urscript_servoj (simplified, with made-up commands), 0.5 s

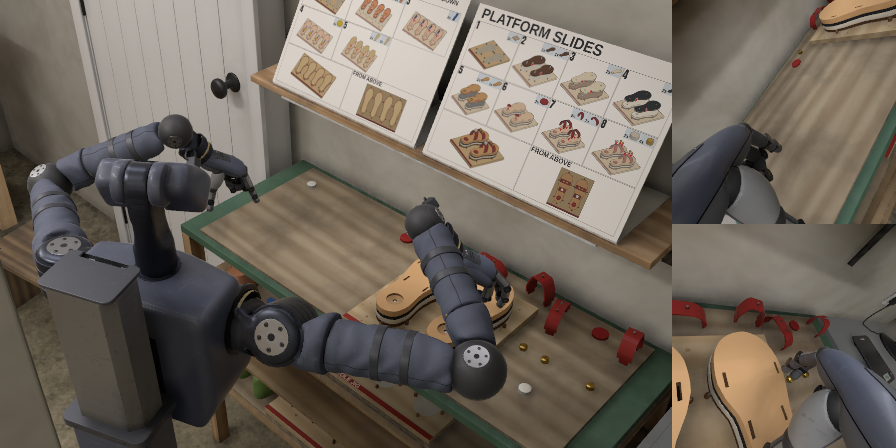R joints 149 89 -133 126 63 -110 95, 396 -476 901, 0 0 -100, 37 -93 0, 92, tips 15 -7 124, 24 100 125, 6 100 125, -10 41 63, -21 39 58. L joints 85 48 -63 114 86 -76 16, 492 110 921, 0 0 -100, -64 77 0, 63, tips 15 6 124, 15 -100 125, 6 -43 74, -10 -41 66, -22 -39 60. Torso joints 511. Base. Camera -837 -717 1991, 74 32 -59, 39 -92 -1
right: servoj([2.6059, 1.5453, -2.3154, 2.1981, 1.0960, -1.9189, 1.6643])
right: rq_move(10)
right: set_thumb([0.015, -0.007, 0.124])
right: set_index([0.024, 0.100, 0.125])
right: set_middle([0.006, 0.100, 0.125])
right: set_ring([-0.010, 0.041, 0.063])
right: set_little([-0.021, 0.039, 0.058])
left: servoj([1.4774, 0.8297, -1.1080, 1.9913, 1.4985, -1.3333, 0.2804])
left: rq_move(87)
left: set_thumb([0.015, 0.006, 0.124])
left: set_index([0.015, -0.100, 0.125])
left: set_middle([0.006, -0.043, 0.074])
left: set_ring([-0.010, -0.041, 0.066])
left: set_little([-0.022, -0.039, 0.060])
set_torso([0.511])
set_base([0.000, 0.000, 0.0000])

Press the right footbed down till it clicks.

right: servoj([2.5116, 1.7335, -2.1772, 2.2320, 1.0356, -1.7008, 1.1817])
right: set_index([0.024, 0.101, 0.125])
right: set_ring([-0.010, 0.041, 0.065])
right: set_little([-0.021, 0.039, 0.059])
left: servoj([1.4648, 0.8294, -1.1013, 1.9949, 1.4898, -1.3344, 0.2803])
left: set_thumb([0.015, 0.007, 0.124])
left: set_index([0.015, -0.100, 0.126])
left: set_middle([0.006, -0.044, 0.074])
left: set_little([-0.021, -0.039, 0.060])
set_torso([0.514])
set_base([0.000, 0.000, -0.0005])
